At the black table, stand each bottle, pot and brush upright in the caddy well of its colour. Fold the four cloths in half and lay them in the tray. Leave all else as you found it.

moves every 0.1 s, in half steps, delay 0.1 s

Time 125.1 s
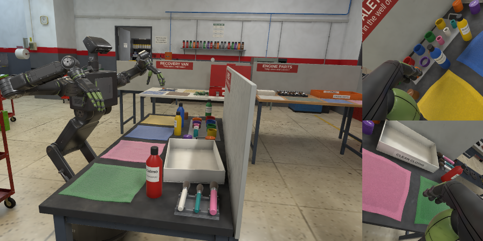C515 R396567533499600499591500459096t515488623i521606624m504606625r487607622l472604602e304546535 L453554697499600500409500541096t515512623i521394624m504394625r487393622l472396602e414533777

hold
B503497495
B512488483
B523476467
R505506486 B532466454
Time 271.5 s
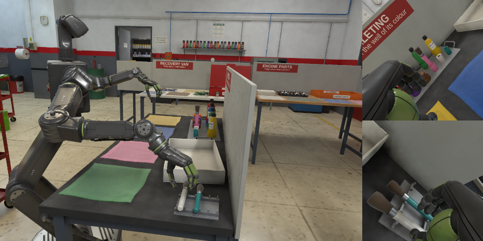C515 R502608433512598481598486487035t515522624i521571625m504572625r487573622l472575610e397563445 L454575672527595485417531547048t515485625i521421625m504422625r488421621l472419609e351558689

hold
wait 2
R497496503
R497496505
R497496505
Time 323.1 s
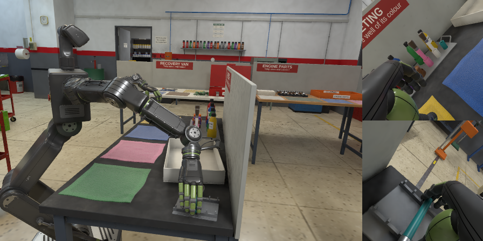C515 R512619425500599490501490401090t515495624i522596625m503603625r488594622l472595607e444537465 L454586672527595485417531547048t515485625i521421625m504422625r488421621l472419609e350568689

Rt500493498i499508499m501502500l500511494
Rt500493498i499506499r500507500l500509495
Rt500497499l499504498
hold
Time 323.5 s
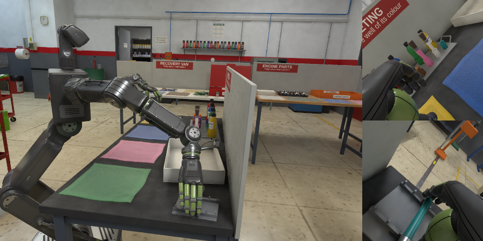C515 R512619425500599489501489401096t515488623i521605624m504607625r488606622l472605602e444537465 L454586672527595485417531547048t515485625i521421625m504422625r488421621l472419609e350568689

hold
Rt500501500
hold
hold
hold
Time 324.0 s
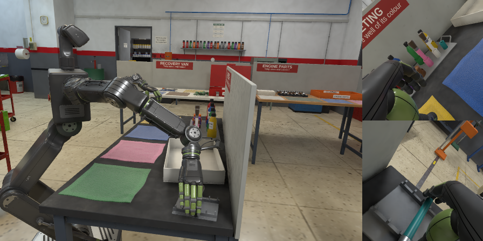C515 R512619425500599489501489401096t515487623i521605624m504607625r488607622l472605602e444537465 L454586672527595485417531547048t515485625i521421625m504422625r488421621l472419609e350568689

R496496501500502500500
R494496500500506500500
R494496500500506500500e509496510
R494496500500506500500e507494511
R494494500500506500500e508498508
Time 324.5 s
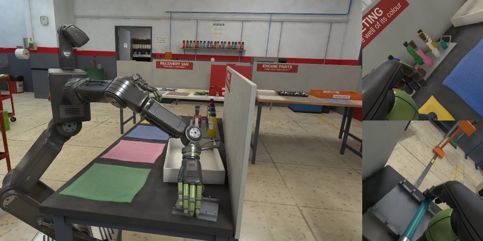C515 R512619425500599489498489401096t515488623i521605624m504607625r488607622l472605602e445536466 L454586672527595485417531547048t515485625i521421625m504422625r488421621l472419609e350568689

R494496500500508500500
R494496500500508500500
R494496500500506498500
R494496500500506498500
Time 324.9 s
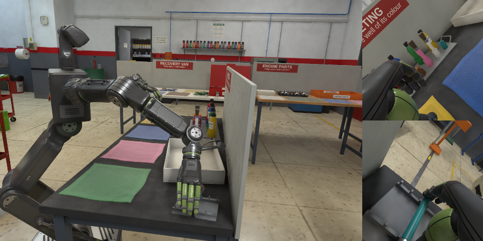C515 R511619425499599490492489401096t515488623i521605624m504607625r488607622l472605602e446536468 L454586672527595485417531547048t515485625i521421625m504422625r488421621l472419609e350568689

R494496500500506500500
hold
hold
hold
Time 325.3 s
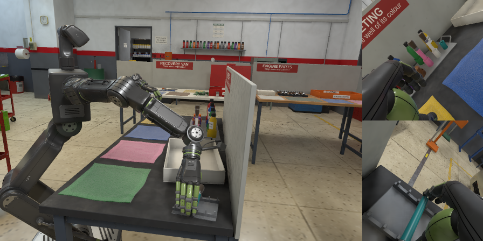C515 R511619424499599489489489401096t515488623i521605624m504607625r488607622l472605602e447536468 L454585672527595485417531547048t515485625i521421625m504422625r488421621l472419609e350568689

Rt500516502i500488501m500488500r500488500l501491505
hold
Rt500509502i500496501m500488500r500489500l501491504
Rt502506504i499495502m500502500r500498500l500498501
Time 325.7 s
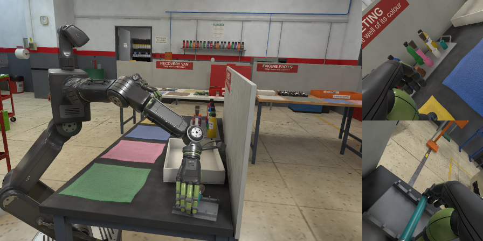C515 R511618424499599490489490401092t514492622i521602624m504596625r488596622l472597606e447536468 L454586672527595485417531547048t515485625i521421625m504422625r488421621l472419609e350568689

Rt502517505i499488503m500501500
Rt501529503i499479503m500498500
Rt501534503i499478503m500494500
Rt502534502i499477503m500494501r500499500l500499501
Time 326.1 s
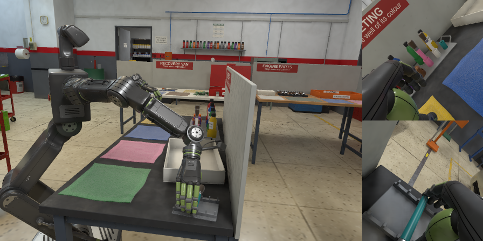C515 R511619424499599490489490401090t514494625i521603625m504595625r488595622l472596606e447536468 L454586672527595485417531547048t515485625i521421625m504422625r488421621l472419609e350568689

Rt502533501i499475503m500496500l500498501
Rt502532501
Ri499473503r500499500
hold
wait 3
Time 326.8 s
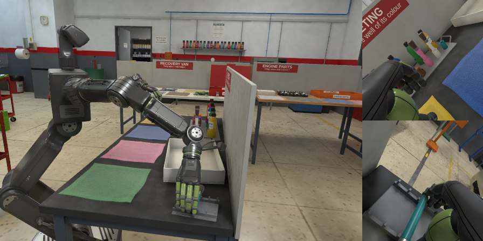C515 R511619424499599490489490401086t514496625i521603624m504590625r488594622l472594607e447536468 L454586672527595485417531547048t515485625i521421625m504422625r488421621l472419609e350568689

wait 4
Rt503530501i498473503
hold
hold
Rt501515502i499486503
Rt500501500i501500500
Rt500498500i500502500m500502500r500502500l500502499
Rt500497499i500501500m500505500r500505500l500504498
Rt501496499i499501500m500515500r500512500l500508496
Rt501495499i499501500m500515500r500511500l500507497
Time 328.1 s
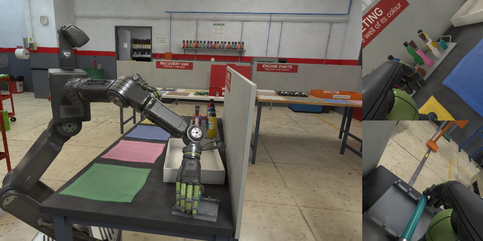C515 R511619424499599489489489401092t514492624i522606624m504593625r488597622l473595607e447536468 L454586672527595485417531547048t515485625i521421625m504422625r488421621l472419609e350568689

Rl500507497
Ri500499500l499505497
hold
hold
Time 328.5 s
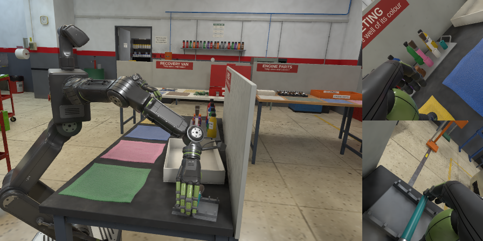C515 R511619424499599489489489401096t515488623i521606624m504606625r488606622l472602604e447536468 L454586672527595485417531547048t515485625i521421625m504422625r488421621l472419609e350568689

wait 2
Ri500503499
hold
Ri500504499
Ri500502499
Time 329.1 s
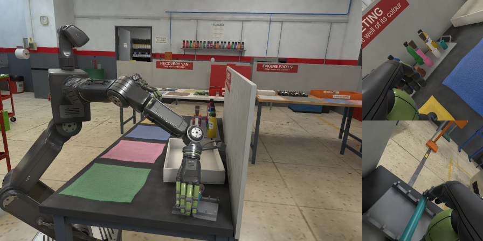C515 R511619424499599489489489401096t515488623i521605625m504606625r488606622l472602604e447536468 L454586672527595485417531547048t515485625i521421625m504422625r488421621l472419609e350568689

hold
Ri500499500
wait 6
R496496501500502500500
R494496501498504500500e509496512
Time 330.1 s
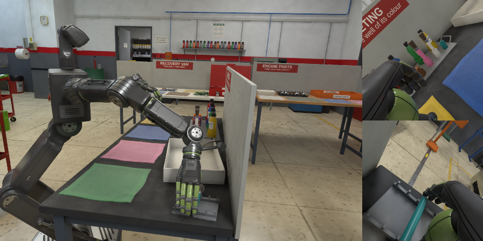C515 R511619424499599489489489401096t515488623i521605624m504606625r488606622l472602604e447536468 L454586672527595485417531547048t515485625i521421625m504422625r488421621l472419609e350568689

R494496501496504501500e518492520
R497494503496504501500e519490524
R496496501496506501500e517492527
R494496501e517490527
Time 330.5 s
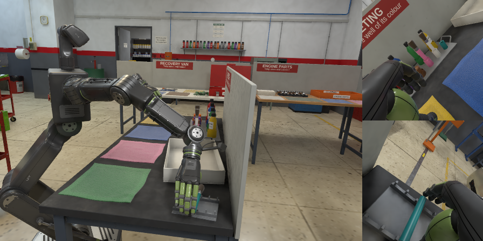C515 R510618424498599488486487402096t515488623i521605624m504606625r488606622l472602604e449535471 L454585672527595485417531547048t515485625i521421625m504422625r488421621l472419609e350568689

Re508492516
hold
hold
hold
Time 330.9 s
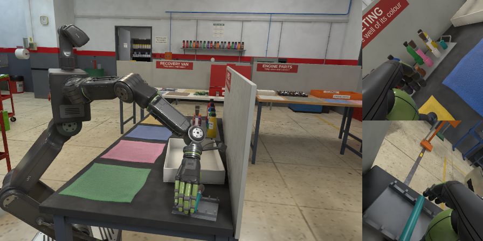C515 R510618424497599487484486402096t515488623i521605624m504606625r488606622l472602604e451533475 L454586672527595485417531547048t515485625i521421625m504422625r488421621l472419609e350568689

R498496500
hold
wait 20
R498496500500500498500
hold
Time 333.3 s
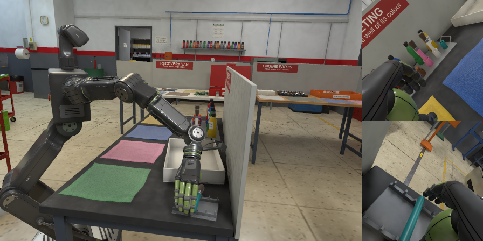C515 R510618424497599487484486402096t515488623i521605624m504606625r488606622l472602604e451533475 L454586672527595485417531547048t515485625i521421625m504422625r488421621l472419609e350568689

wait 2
Rt500512502i500490502m500493500r500493500l500493503
Rt500517502i500483502m500488500r500488500l500489505
Rt500509502i500485501m500488500l500489505
Rt500500501i500499501m500488500r500489500l500494502
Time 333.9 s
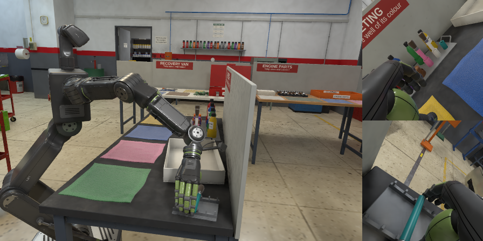C515 R510618424498599486484486402093t515493624i521601625m504600625r488600622l473594607e451533475 L454586672527595485417531547048t515485625i521421625m504422625r488421621l472419609e350568689

Rt501505501i500497501m500501500r500495500l500502499
Rt501516502i499494501m500501500l500504499
Rt501527502i499485501m500499500
Rt501537501i499478502m500493500
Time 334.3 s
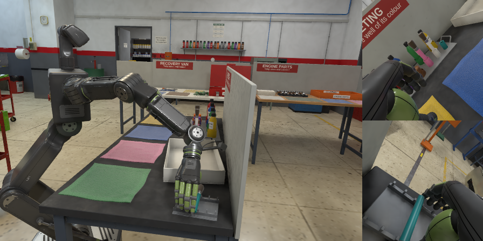C515 R510618424498599486484486402089t515494624i521601624m504594625r488591622l472593608e451533475 L454586672527595485417531547048t515485625i521421625m504422625r488421621l472419609e350568689

Rt502535500i499475502
Rt502535499i499472502m500495499r500498500l500499500
Rr500495500
Rt503533499m500498500
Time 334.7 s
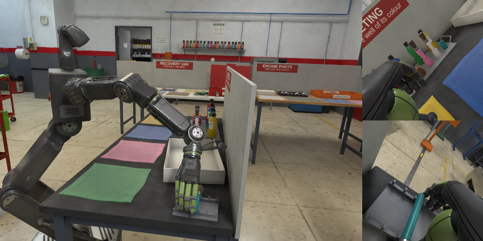C515 R510618424498599487484486402083t514498625i521603624m504587625r488592622l473591609e451533475 L454586672527595485417531547048t515485625i521421625m504422625r488421621l472419609e350568689

Rt502526494i500483498m500493499l499499500
Rt499484500i501507499m500498500r500496500l500496500
Rt499478501i501511499m500501500r500499500l500499500
Rt499477502i501512500l500499500
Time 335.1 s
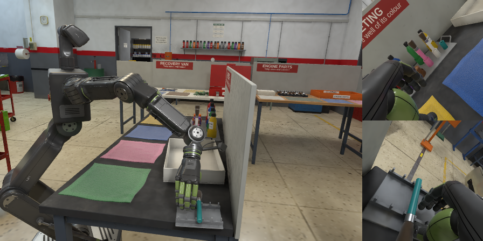C515 R510618424498599486484486402032t516531622i520574625m504582624r488587622l473584611e451533475 L454586672527595485417531547048t515485625i521421625m504422625r488421621l472419609e350568689

Rt500489500i500505500l498506498
Rt500496500
R498494500 L498496500
R498482500e500486502 L498484500e502486500
